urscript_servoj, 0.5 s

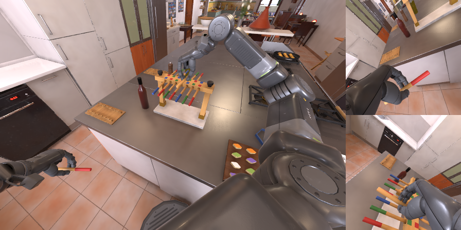R joints 84 65 -55 97 91 -83 1, 479 -331 346, 0 1 -100, 86 50 0, 7, tips 15 35 124, 24 57 125, 6 58 125, -10 43 56, -22 42 51. L joints 100 72 -112 126 65 -45 34, 400 236 142, 0 0 -100, -86 50 0, 7, tips 15 -36 124, 24 -58 125, 6 -58 125, -10 -43 55, -22 -42 51. Torso joints 390. Base. Head -28 45. Camera 62 -41 604, 62 -33 -71, -47 -88 0
servoj([1.4744, 1.1376, -0.9531, 1.6913, 1.5838, -1.4530, 0.0205]) # right
rq_move(236) # right
set_thumb([0.015, 0.035, 0.124]) # right
set_index([0.024, 0.057, 0.125]) # right
set_middle([0.006, 0.058, 0.125]) # right
set_ring([-0.010, 0.043, 0.056]) # right
set_little([-0.022, 0.042, 0.051]) # right
servoj([1.7399, 1.2615, -1.9618, 2.1991, 1.1259, -0.7803, 0.5874]) # left
rq_move(235) # left
set_thumb([0.015, -0.036, 0.124]) # left
set_index([0.024, -0.058, 0.125]) # left
set_middle([0.006, -0.058, 0.125]) # left
set_ring([-0.010, -0.043, 0.055]) # left
set_little([-0.022, -0.042, 0.051]) # left
set_torso([0.390])
set_base([0.000, 0.000, 0.0000])
set_head([-0.4918, 0.7858])

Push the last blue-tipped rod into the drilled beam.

rq_move(255) # right
set_thumb([0.016, 0.048, 0.120]) # right
set_index([0.022, 0.050, 0.123]) # right
set_middle([0.006, 0.052, 0.123]) # right
set_ring([-0.010, 0.044, 0.055]) # right
set_little([-0.021, 0.041, 0.052]) # right
servoj([1.7400, 1.2616, -1.9618, 2.1988, 1.1269, -0.7802, 0.5866]) # left
rq_move(255) # left
set_thumb([0.015, -0.047, 0.120]) # left
set_index([0.023, -0.052, 0.123]) # left
set_middle([0.006, -0.052, 0.122]) # left
set_ring([-0.010, -0.042, 0.056]) # left
set_little([-0.021, -0.042, 0.051]) # left
set_base([-0.006, -0.010, 0.0073])
set_head([-0.4901, 0.7858])
